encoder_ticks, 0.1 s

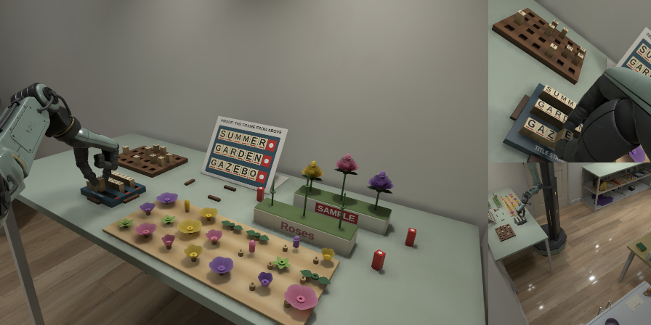R joints -90 -21 127 -29 -81 49, 162 324 61, 0 1 -100, 77 64 1, 2, tips 19 41 148, 21 70 150, 8 54 76, -13 51 68. Torso joints 693. Camera 351 -544 445, 22 90 -38, 97 -23 3
1019,1808,3490,1724,1131,2611,2,19,41,148,21,70,150,8,54,76,-13,51,68,693

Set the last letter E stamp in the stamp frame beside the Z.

1020,1808,3481,1725,1138,2616,0,21,54,144,23,57,146,8,54,76,-13,51,68,693
